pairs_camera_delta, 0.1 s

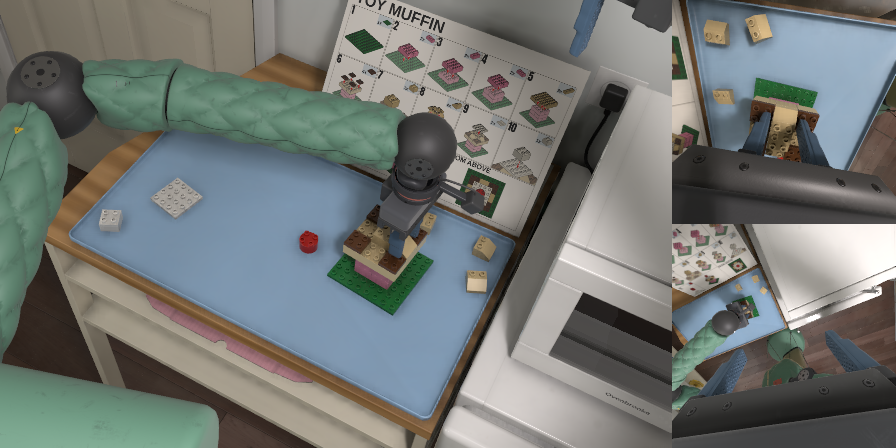R 290 -150 759, -5 61 79, 79 52 -34, 110. L 105 23 1203, -5 60 80, -57 64 -52, 38. Camera 1079, 5 -60 -79

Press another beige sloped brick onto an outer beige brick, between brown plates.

R: position x=+0 y=+0 z=+0 | L: position x=+3 y=-11 z=-13 grip=+4
